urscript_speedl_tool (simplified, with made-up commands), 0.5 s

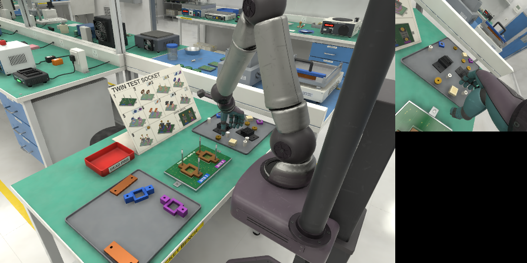R 136 576 954, -1 100 0, 54 1 84, 63, tips 15 8 125, 21 86 126, 4 85 125, -12 86 121, -28 88 109. Base. Camera 680, 1 53 85, 100 -1 0

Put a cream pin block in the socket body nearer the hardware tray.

speedl(in_tool([-0.010, 0.051, 0.058, 0.00, -0.01, -0.06]), a=5)
rq_move(89)
set_thumb([0.000, 0.000, 0.000])
set_index([0.000, 0.000, 0.000])
set_middle([0.000, 0.000, 0.000])
set_ring([0.000, 0.000, 0.000])
set_little([0.000, 0.000, 0.000])
set_base([0.000, 0.000, 0.000])
